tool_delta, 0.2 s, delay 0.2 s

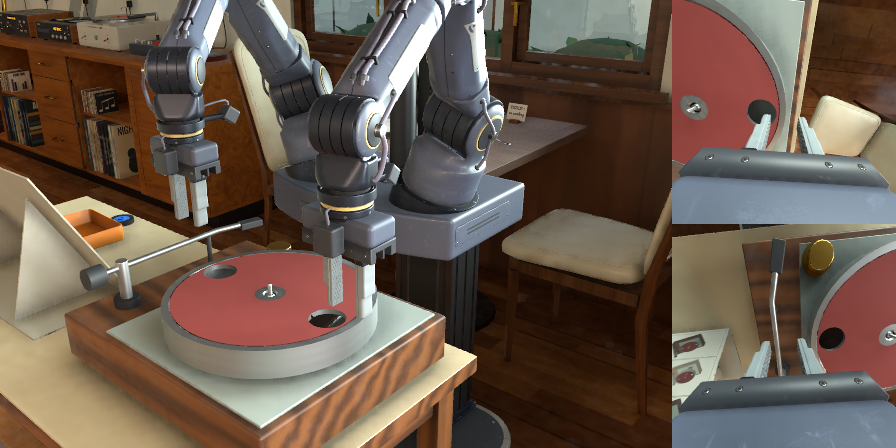R -238 397 1038, 0 100 1, 74 1 -67, 38. L 6 422 789, 0 100 0, 74 0 -67, 38. Base. Camera 593, -1 37 93, 100 3 0

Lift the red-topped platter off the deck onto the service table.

R482559514500500500500 L500500500 B500500500
